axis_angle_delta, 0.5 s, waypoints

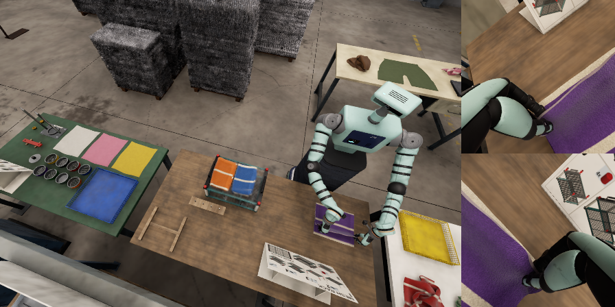R 589 -88 860, -31 0 -95, 95 -1 -31, 0, tips 14 31 106, 16 43 106, 3 41 105. L 589 123 861, -31 -21 -93, -95 1 32, 0, tips 13 -32 105, 18 -43 106, 2 -39 105. Base. Camera 999 -609 2125, -51 -14 -85, -29 96 2

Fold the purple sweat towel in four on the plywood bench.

right position: 1.5 0.0 -3.5; rotation: 0.07 -0.99 -0.15 0.3; thumb: 0.1 2.5 -1.1; index: 0.0 -1.6 -0.7; middle: 0.1 -0.7 -0.3
left position: 1.4 0.0 -3.5; rotation: 0.11 -0.97 0.20 0.2; gripper: 0.0; thumb: 0.2 -2.3 -1.0; index: -0.3 1.7 -0.8; middle: 0.2 0.7 -0.4
